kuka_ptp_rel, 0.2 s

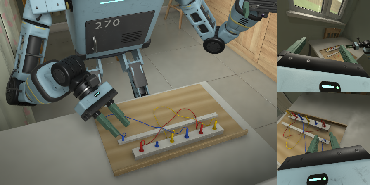R joints 50 27 -21 128 -146 75 6, 533 -140 823, 66 46 -59, 57 -82 -1, 36. L joints 35 30 46 134 -88 75 -20, 437 369 1023, 81 -59 -7, -59 -81 2, 110. Torso joints 322. Camera 1063 -271 1354, -75 26 -61, 35 94 -2

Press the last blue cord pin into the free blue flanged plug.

R: PTP_REL {A1 -0.68, A2 0.16, A3 0.02, A4 -0.15, A5 -0.14, A6 -0.74, A7 -0.29}
